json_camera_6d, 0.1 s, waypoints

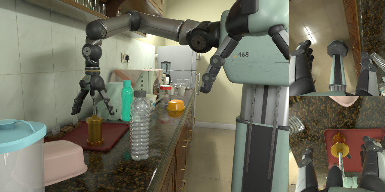R -205 59 852, -1 99 15, -99 -3 11, 126, tips 0 -75 145, 23 74 147, 0 74 147, -23 74 147. L 174 -13 347, -1 99 16, -79 -10 61, 126, tips 0 76 145, 23 -74 147, 0 -74 147, -23 -74 147. Base. Camera 1191, 1 -99 -16
{"right": {"position": [-0.205, 0.059, 0.852], "rotation": [-0.117, 0.146, -0.982, -0.993, -0.028, 0.115], "gripper": 0.126, "thumb": [0.000, -0.075, 0.145], "index": [0.023, 0.074, 0.147], "middle": [0.000, 0.074, 0.147], "ring": [-0.023, 0.074, 0.147]}, "left": {"position": [0.174, -0.013, 0.347], "rotation": [-0.614, 0.119, -0.780, -0.789, -0.103, 0.605], "gripper": 0.126, "thumb": [0.000, 0.076, 0.145], "index": [0.023, -0.074, 0.147], "middle": [0.000, -0.074, 0.147], "ring": [-0.023, -0.074, 0.147]}, "base": [0.000, 0.000, 0.000]}

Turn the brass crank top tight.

{"right": {"position": [-0.206, 0.044, 0.852], "rotation": [-0.117, 0.156, -0.981, -0.993, -0.024, 0.115], "gripper": 0.126, "thumb": [0.000, -0.075, 0.145], "index": [0.023, 0.074, 0.147], "middle": [0.000, 0.073, 0.147], "ring": [-0.023, 0.074, 0.147]}, "left": {"position": [0.173, -0.012, 0.346], "rotation": [-0.614, 0.118, -0.780, -0.789, -0.103, 0.605], "gripper": 0.126, "thumb": [0.000, 0.076, 0.145], "index": [0.023, -0.074, 0.147], "middle": [0.000, -0.074, 0.147], "ring": [-0.023, -0.074, 0.147]}, "base": [0.000, 0.000, 0.000]}
